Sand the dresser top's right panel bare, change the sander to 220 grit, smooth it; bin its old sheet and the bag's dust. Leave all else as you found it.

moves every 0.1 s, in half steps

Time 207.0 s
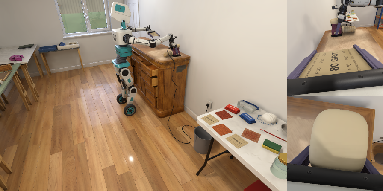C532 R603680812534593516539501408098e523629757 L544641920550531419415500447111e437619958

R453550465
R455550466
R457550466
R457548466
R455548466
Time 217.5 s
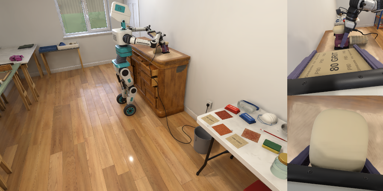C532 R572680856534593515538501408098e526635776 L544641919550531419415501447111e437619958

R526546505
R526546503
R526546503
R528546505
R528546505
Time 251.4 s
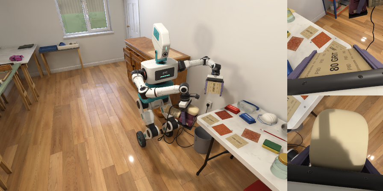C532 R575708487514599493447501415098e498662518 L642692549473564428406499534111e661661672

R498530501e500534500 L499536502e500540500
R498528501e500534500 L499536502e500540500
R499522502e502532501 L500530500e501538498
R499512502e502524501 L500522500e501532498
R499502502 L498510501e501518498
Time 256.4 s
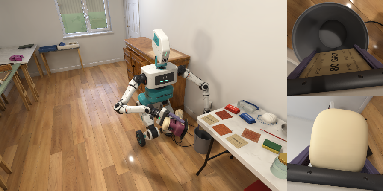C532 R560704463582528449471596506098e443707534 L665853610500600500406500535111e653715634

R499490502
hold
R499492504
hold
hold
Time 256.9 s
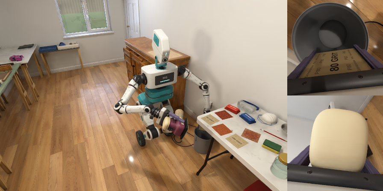C532 R560703463582528449471596506098e443707534 L665853610500600500406500535111e653715634

hold
L500500500500500500517
hold
hold
hold
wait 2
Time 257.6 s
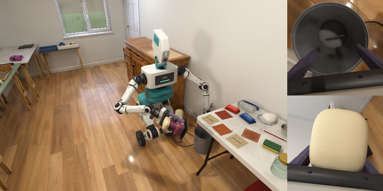C532 R560703463582528449471596506098e443707534 L665853610500600500406500535128e653715633

hold
hold
hold
hold
L499454496493500502497
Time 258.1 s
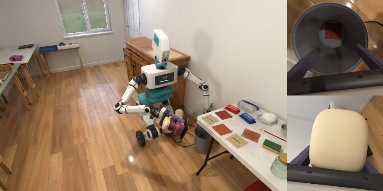C532 R560703463582528449471596506098e443707534 L665853610500600500406500535128e653715633

L494410490486500505494
L492392490484498506500e549406567
L488392489483500508500e534416583
L490390489483500508497e522422582
L490392489484500506494
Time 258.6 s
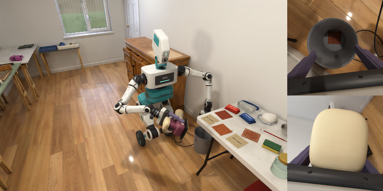C532 R560703463582528449471596506098e443707534 L663825607495599486406500534119e664692651

L491392487484500506500
L490392489486500507500
L490392489485500509500
L490392489483500508495
L491392487484500506500
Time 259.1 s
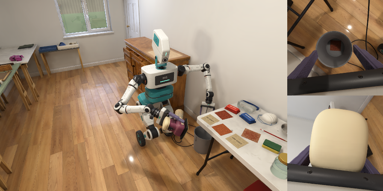C532 R560703463582528449471596506098e443707534 L661796604490596472406500534111e661676673

L491392485484500506500
L492390483479502509500
L490390483475502510495e458478567
L491390481473500509500e451488568
L491390479472500511500e454498556
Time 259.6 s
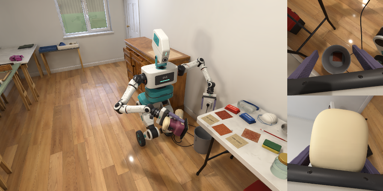C532 R560703463582528449471596506098e443707534 L659766599484587454406501534106e650668692

L491390479472502511500
L491388479470502511497
L489386479470500513500
L489388479470500511500
L486394474470500511500e474520522
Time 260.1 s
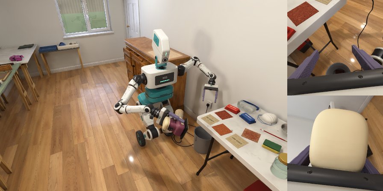C532 R560703463582528449471596506098e443707534 L657736593476570433406500534103e639669703

L481402468472500513496e484526514
L472418457481500518500e502518501
L460434448490498524500
L448452437498496531500
L440466428502494533497
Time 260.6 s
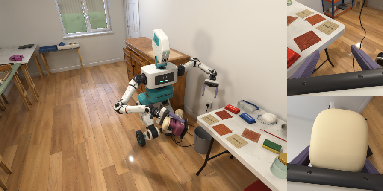C532 R560703463582528449471596506098e443707534 L647715580466555424406486532099e641672701

L435472423503494534500
L434476421503494534500
L434478421503494534500
L434476421505494535500
L432476420505494535500
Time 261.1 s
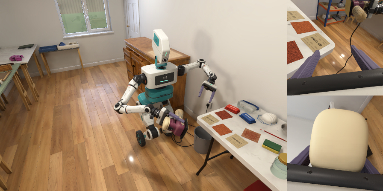C532 R560703463582528449471596506098e443707534 L629709558453546424415454525096e655671684

L434476421503492534496
L435478423503492534500
L432480428503494534500
L432484435505494536500
L433488439504492538500
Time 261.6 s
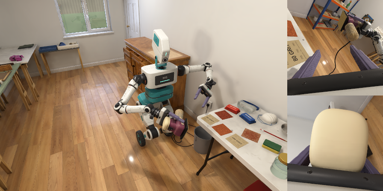C532 R560703463582528449471596506098e443707534 L610703537444532424434427518092e664674662

L432492445504490540500e512516429
L430496453506492541500e508520432
L429498455506492541500
L431500455506492541500
L431500457506492541500
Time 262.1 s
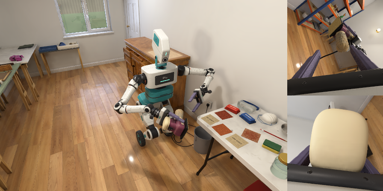C532 R560703463582528449471596506098e443707534 L590702523440514421467406509092e666683642

L431498457505492543497
L431498457505492543500
L436498459506492539500
L461498475504494524500
hold
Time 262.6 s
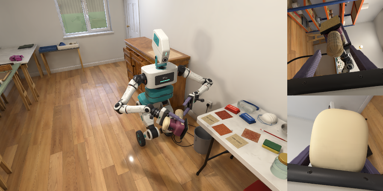C532 R560703463582528449471596506098e443707534 L573702512444498417501400502089e658703627

hold
hold
L499498502
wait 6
L499498502
hold
hold
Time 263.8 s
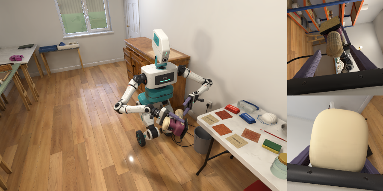C532 R560703463582528449471596506098e443707534 L573702512444498417501400502089e658703627

L482500475
L465498445
L458498433
L461500436
L461498436
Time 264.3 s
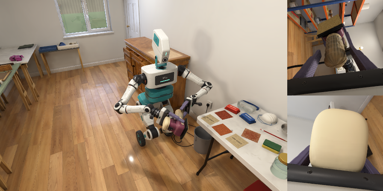C532 R560703463582528449471596506098e443707534 L564702497444498417501400502089e652704612

L460498438498500499497
L464498447
L472498457500500500500
L479498470501500498496
L481498478501500498492
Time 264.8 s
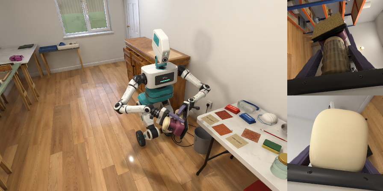C532 R560703463582528449471596506098e443707534 L556702484443498418500400503078e643704598

L482500481
L484498481
L490498489
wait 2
L501498502
hold
L501498502
